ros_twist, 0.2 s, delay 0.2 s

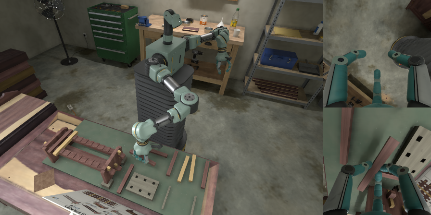R 248 -625 90, -1 -2 -100, 1 -100 2, 17, tips 0 -21 147, 10 10 144, -11 10 144. L 386 239 273, 26 -5 -97, -14 -99 2, 59, tips 0 37 146, 33 -19 147, -33 -19 147. Base. Camera 600 -1051 969, -37 64 -67, 85 52 3

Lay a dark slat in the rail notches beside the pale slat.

right_twist: {linear: {x: -0.065, y: -0.030, z: 0.164}, angular: {x: -0.11, y: 0.08, z: -0.94}}
right_gripper: {position: 0.002}
right_thumb: {thumb_x: 0.000, thumb_y: 0.000, thumb_z: 0.000}
right_index: {index_x: 0.006, index_y: -0.007, index_z: -0.002}
right_middle: {middle_x: -0.001, middle_y: -0.006, middle_z: -0.003}
left_twist: {linear: {x: 0.000, y: 0.000, z: 0.000}, angular: {x: 0.00, y: 0.00, z: 0.00}}
left_gripper: {position: 0.060}
left_thumb: {thumb_x: 0.000, thumb_y: 0.000, thumb_z: 0.000}
left_index: {index_x: 0.000, index_y: 0.000, index_z: 0.000}
left_middle: {middle_x: 0.000, middle_y: 0.000, middle_z: 0.000}
cmd_vel: {linear: {x: 0.000, y: 0.000}, angular: {z: 0.00}}
